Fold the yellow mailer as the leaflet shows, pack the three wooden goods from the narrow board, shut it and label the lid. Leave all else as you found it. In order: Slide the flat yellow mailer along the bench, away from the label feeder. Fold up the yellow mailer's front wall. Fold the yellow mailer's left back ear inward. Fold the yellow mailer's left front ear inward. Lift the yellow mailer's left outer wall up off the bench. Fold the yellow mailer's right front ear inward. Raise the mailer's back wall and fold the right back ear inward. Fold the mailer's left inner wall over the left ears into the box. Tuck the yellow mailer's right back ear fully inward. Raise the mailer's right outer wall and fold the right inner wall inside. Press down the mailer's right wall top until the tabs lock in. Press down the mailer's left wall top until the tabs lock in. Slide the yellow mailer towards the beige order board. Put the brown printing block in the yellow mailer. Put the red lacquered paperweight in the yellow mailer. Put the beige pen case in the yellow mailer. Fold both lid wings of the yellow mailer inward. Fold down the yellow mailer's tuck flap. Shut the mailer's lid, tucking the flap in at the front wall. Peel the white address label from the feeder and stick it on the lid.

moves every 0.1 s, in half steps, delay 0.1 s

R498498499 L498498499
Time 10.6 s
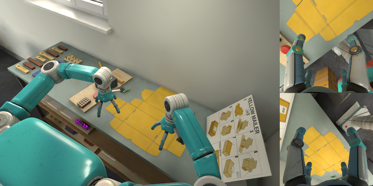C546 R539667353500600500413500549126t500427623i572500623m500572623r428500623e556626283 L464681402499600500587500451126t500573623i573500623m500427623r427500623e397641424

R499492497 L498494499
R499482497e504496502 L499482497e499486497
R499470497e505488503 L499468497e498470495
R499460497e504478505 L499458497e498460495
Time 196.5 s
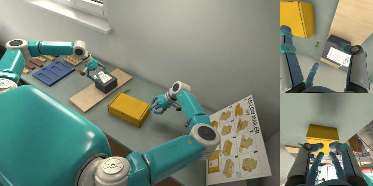C546 R528684404447584514423460449024t500481623i518500623m500518623r482500623e560629324 L443678464538593503412537469069t500546623i596500608m500463623r404500608e354622441

R516500517503484504500 L480518567514578491500t500488500
R515500519502484505500 L480520571516580486500t500494499i499500501m500512497r501500501
R513502518502486505500 L481522569517576484500t500497500i500500501m500501500r499500500
R512502516503488504500 L485518558516564488500t500493498i499500501m500509497r501500501
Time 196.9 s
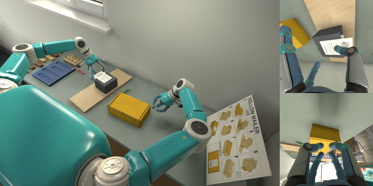C546 R531684409443582509431458440024t500481623i518500623m500518623r482500623e555631331 L439682479542590488414544525052t500534623i596500608m500469623r404500609e359629442

R509500509503492504500 L489512542512546490500t500498500i501500500m500496501r500500499
R503498504501496503500 L493504521507524495500
L495500504r498500498
Lr498500498
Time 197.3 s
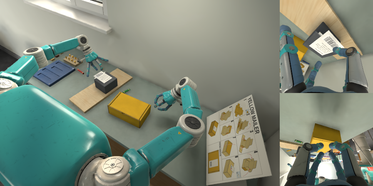C546 R533685411440580506436457436024t500481623i518500623m500518623r482500623e552632337 L437686489543588479431547555045t500531622i597500608m500472622r406500610e370633443

L496498498500500500500r498500498
hold
hold
L496506500r498500498
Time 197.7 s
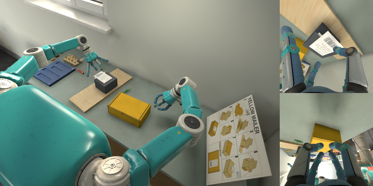C546 R533685411440580506437457436024t500481623i518500623m500518623r482500623e551632337 L437686489543588479432547557050t500532623i595500610m500469623r407500611e370633443

L490518502
L486528504r498500498
L486534504r498500498
L496538500r498500498
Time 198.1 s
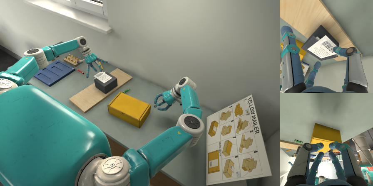C546 R533685411440580506436457436024t500481623i518500623m500518623r482500623e551632337 L435690489543588479432547556050t500532623i595500610m500469623r408500612e370635442

L503536495r498500498
L510520490
L515506485
R499496497 L510498490r496500497
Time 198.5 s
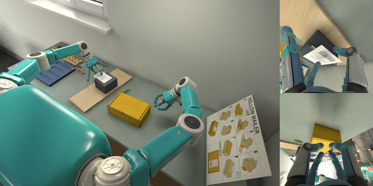C546 R533685411440580506436457436024t500481623i518500623m500518623r482500623e551632337 L436697489543588479432547557050t500532623i595500610m500469623r410500614e371639442

hold
hold
L498492499t500497500m500504500r495500496
L496490500t500496500m500505500
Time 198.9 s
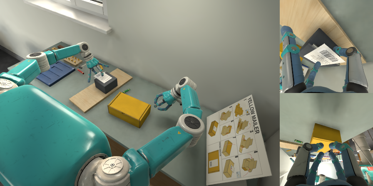C546 R533685411440580506436457436024t500481623i518500623m500518623r482500623e552632337 L437698488543588479432547557050t500532623i595500610m500469623r407500612e371639441

L496488500
L497486501t500496500m500505500
L497484501t500496500m500505500
L498486499m500505500
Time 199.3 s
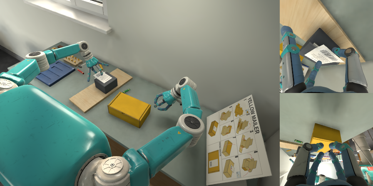C546 R533685411440580506436457436024t500481623i518500623m500518623r482500623e552632337 L437696488543588479432547557041t500528623i595500610m500473623r405500610e370638442

L499486497t500496500m500505500
L499486497t500496500m500505500
L501488498m500505500
L501490498t500496500m500505500
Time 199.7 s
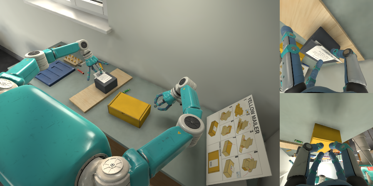C546 R533685411440580506436457436024t500481623i518500623m500518623r482500623e552632337 L437693488543588479432547556030t500523623i595500610m500479623r405500610e370637442

L499490497t500496501m500505500
L499490497m500505500
L499492497t500496500m500505500
L499494497t500494500m500505500
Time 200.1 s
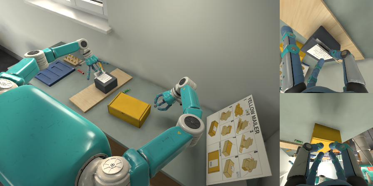C546 R533685411440580506436457436024t500481623i518500623m500518623r482500623e552632337 L437692488543588479432547557021t500519623i595500610m500484623r405500610e369636442

L498494499m500505500
Lt500495500m500506500
L497496501t500495500m500506500
L497498501t500495500m500506500
